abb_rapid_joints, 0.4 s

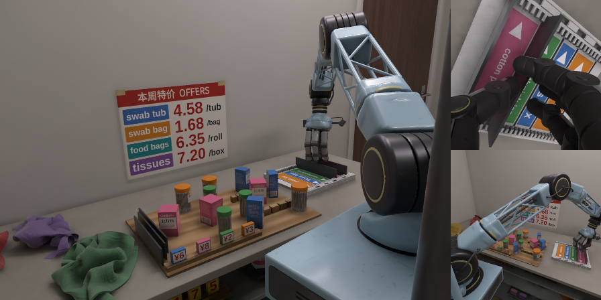R joints 40 57 -7 63 9 80 -161, 633 -522 86, -20 26 -95, -37 87 32, 22, tips 0 -18 176, 30 -6 173, 0 26 178, -30 13 179. Torso joints 499. Camera -156 552 499, 76 -58 -28, -61 -79 -4
MoveAbsJ [39.9,56.9,-7.0,62.6,8.6,79.7,-161.2], vmax, fine, tool0;
g_MoveTo 21.5;
Set_thumb [0.0,-18.3,175.6];
Set_index [30.3,-5.7,173.0];
Set_middle [0.0,26.5,178.2];
Set_ring [-30.3,12.7,178.5];
Set_torso [499.2];

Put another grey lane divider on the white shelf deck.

MoveAbsJ [39.0,55.2,-7.5,64.0,8.7,80.1,-158.6], vmax, fine, tool0;
g_MoveTo 14.5;
Set_thumb [0.0,-18.5,175.4];
Set_index [30.3,16.3,178.0];
Set_middle [0.0,17.5,178.2];
Set_ring [-30.3,17.2,177.6];
